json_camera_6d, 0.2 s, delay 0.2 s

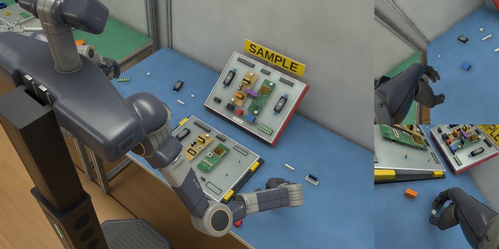R 320 283 1327, -1 69 73, 3 -73 69, 25, tips 15 27 124, 24 67 125, 6 67 125, -10 40 66, -21 39 59. L -347 -211 1603, 0 68 73, -48 64 -60, 40, tips 15 -19 124, 24 -74 125, 7 -74 125, -10 -40 66, -21 -39 59. Base. Camera 1978, 1 -68 -73
{"right": {"position": [0.320, 0.283, 1.327], "rotation": [-0.999, -0.030, 0.015, 0.032, -0.726, 0.687], "gripper": 0.025, "thumb": [0.015, 0.027, 0.124], "index": [0.024, 0.067, 0.125], "middle": [0.006, 0.067, 0.125], "ring": [-0.010, 0.040, 0.066], "little": [-0.021, 0.039, 0.059]}, "left": {"position": [-0.347, -0.211, 1.603], "rotation": [0.876, 0.354, -0.327, -0.482, 0.637, -0.601], "gripper": 0.040, "thumb": [0.015, -0.019, 0.124], "index": [0.024, -0.074, 0.125], "middle": [0.007, -0.074, 0.125], "ring": [-0.010, -0.040, 0.066], "little": [-0.021, -0.039, 0.059]}, "base": [0.000, 0.000, 0.000]}

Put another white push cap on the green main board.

{"right": {"position": [0.320, 0.285, 1.330], "rotation": [-0.999, -0.029, 0.016, 0.032, -0.726, 0.687], "gripper": 0.019, "thumb": [0.015, 0.031, 0.124], "index": [0.024, 0.064, 0.125], "middle": [0.006, 0.063, 0.125], "ring": [-0.010, 0.040, 0.066], "little": [-0.022, 0.039, 0.059]}, "left": {"position": [-0.347, -0.211, 1.603], "rotation": [0.876, 0.354, -0.327, -0.482, 0.638, -0.601], "gripper": 0.040, "thumb": [0.015, -0.019, 0.124], "index": [0.024, -0.074, 0.125], "middle": [0.006, -0.074, 0.125], "ring": [-0.010, -0.040, 0.066], "little": [-0.021, -0.039, 0.059]}, "base": [0.000, 0.000, 0.000]}
